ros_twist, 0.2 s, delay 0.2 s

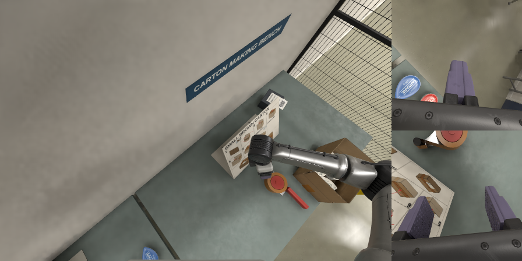R 320 -277 1165, -20 -36 -91, -98 -2 22, 75. L -361 -81 1175, -45 -58 -68, -88 14 46, 0. Base. Head 0 69. Camera 216 0 1843, 36 0 -93, 0 -100 0

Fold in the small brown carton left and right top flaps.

right_twist: {linear: {x: 0.000, y: 0.000, z: 0.000}, angular: {x: 0.00, y: 0.00, z: 0.00}}
right_gripper: {position: 0.075}
left_twist: {linear: {x: 0.000, y: 0.000, z: 0.000}, angular: {x: 0.00, y: 0.00, z: 0.00}}
left_gripper: {position: 0.000}
cmd_vel: {linear: {x: 0.066, y: -0.069}, angular: {z: -0.26}}
head: {pan: 0.00, tilt: 0.00}
